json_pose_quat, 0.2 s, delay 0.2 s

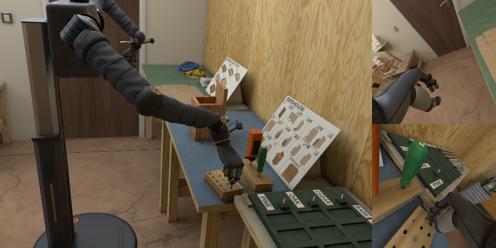R 592 -409 76, 0 0 -100, 37 -93 0, 0, tips 15 37 124, 24 51 126, 7 51 126, -10 41 63, -21 40 57. L 274 601 257, 0 1 -100, 45 -89 0, 17, tips 15 -31 125, 24 -63 125, 6 -63 125, -10 -41 66, -21 -39 60. Base. Camera 184 -1368 723, 20 90 -39, 98 -20 6
{"right": {"position": [0.592, -0.409, 0.076], "rotation": [0.001, 0.982, 0.188, 0.000], "gripper": 0.000, "thumb": [0.015, 0.037, 0.124], "index": [0.024, 0.051, 0.126], "middle": [0.007, 0.051, 0.126], "ring": [-0.010, 0.041, 0.063], "little": [-0.021, 0.040, 0.057]}, "left": {"position": [0.274, 0.601, 0.257], "rotation": [0.002, -0.973, -0.232, -0.002], "gripper": 0.017, "thumb": [0.015, -0.031, 0.125], "index": [0.024, -0.063, 0.125], "middle": [0.006, -0.063, 0.125], "ring": [-0.010, -0.041, 0.066], "little": [-0.021, -0.039, 0.060]}, "base": [0.000, 0.000, 0.000]}

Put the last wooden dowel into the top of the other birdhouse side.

{"right": {"position": [0.592, -0.409, 0.122], "rotation": [0.001, 0.982, 0.188, -0.001], "thumb": [0.015, 0.040, 0.123], "index": [0.023, 0.049, 0.125], "middle": [0.006, 0.049, 0.125], "ring": [-0.010, 0.040, 0.063], "little": [-0.021, 0.039, 0.057]}, "left": {"index": [0.023, -0.063, 0.126], "middle": [0.006, -0.062, 0.126], "ring": [-0.010, -0.040, 0.066]}}
